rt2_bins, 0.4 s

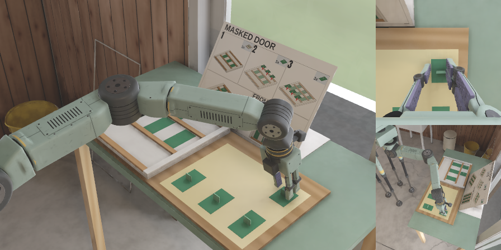R 906 -164 40, 28 5 -96, 21 -98 1, 34. Camera 272 -822 854, 39 72 -58, 88 -48 -1

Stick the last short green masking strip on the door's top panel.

0 129 123 126 119 165 125 184
